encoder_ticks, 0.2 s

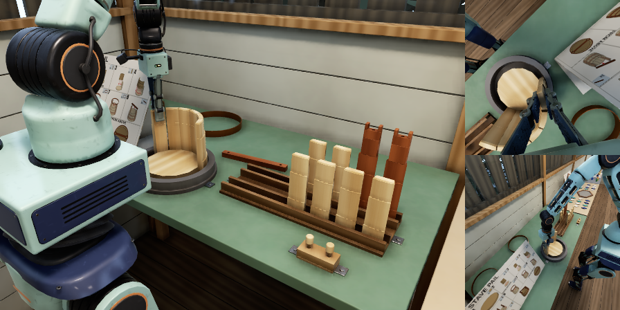R joints -8 38 29 108 -26 41 78, 432 243 154, 0 0 -100, 43 90 0, 14. Torso joints 436. Base. Camera -274 -572 545, 71 54 -45, 60 -80 -1
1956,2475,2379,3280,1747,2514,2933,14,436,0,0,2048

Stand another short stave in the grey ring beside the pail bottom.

1955,2479,2377,3282,1745,2506,2935,0,435,0,0,2048
